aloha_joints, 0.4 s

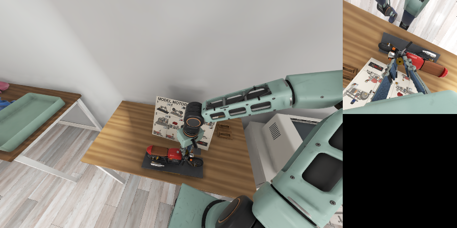R joints 30 50 84 140 -65 57 -129, 263 195 214, 0 0 -100, -76 65 0, 24. Torso joints 450. Base. Camera -9 165 803, 60 25 -76, 38 -92 0
[0.517, 0.874, 1.461, 2.439, -1.134, 0.993, -2.255, 0.17, 0.450, 0.000, 0.000, 0.000]

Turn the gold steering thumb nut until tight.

[0.460, 0.685, 1.347, 2.436, -0.996, 0.828, -1.423, 0.12, 0.449, 0.000, 0.000, 0.000]
